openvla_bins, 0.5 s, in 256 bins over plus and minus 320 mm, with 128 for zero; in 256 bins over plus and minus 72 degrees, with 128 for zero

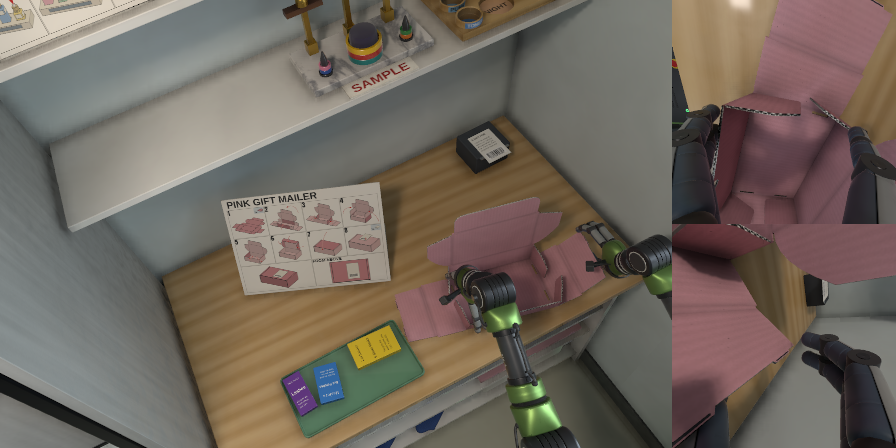R 647 37 1455, -27 -41 87, -23 -85 -47, 38, tips 0 -28 145, 12 27 146, -12 27 146. L 330 198 1429, 11 48 87, -43 -77 47, 126, tips 0 81 143, 12 -76 145, -12 -77 145. Base. Camera 1411, -14 -54 -83

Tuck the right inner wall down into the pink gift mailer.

122 125 122 101 129 192 76 128 128 128 128 128 128 128 128 128 128 128 128 128 128 128 253 128 128 128 128 128 128 128 128 128 128 128 128
